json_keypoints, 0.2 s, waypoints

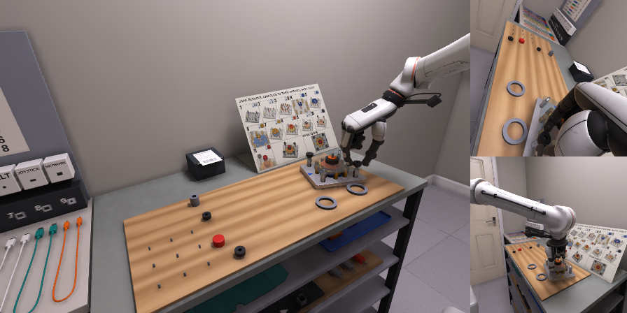R 490 -321 888, 1 3 -100, 70 71 2, 13, tips 22 43 177, 22 91 178, 10 63 98, -14 59 87, -31 57 79. Base. Camera 187 414 1257, 71 -56 -42, -65 -76 -8
{"arm": {"points": [489.0, -324.6, 1008.4, 478.3, -333.0, 888.0, 501.4, -309.6, 888.8], "thumb": [21.8, 42.8, 177.1], "index": [22.5, 90.7, 177.9], "middle": [9.6, 63.3, 98.3], "ring": [-14.1, 59.1, 87.2], "little": [-30.9, 57.3, 78.6]}, "base": [0.0, 0.0, 0.000]}

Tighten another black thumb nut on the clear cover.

{"arm": {"points": [489.0, -324.6, 1008.3, 478.3, -333.1, 888.0, 501.4, -309.7, 888.8], "thumb": [9.6, 44.3, 177.0], "index": [33.7, 89.1, 177.9], "middle": [9.5, 63.2, 97.5], "ring": [-14.2, 59.2, 87.0], "little": [-30.5, 57.3, 78.6]}, "base": [-0.1, 0.0, 0.000]}
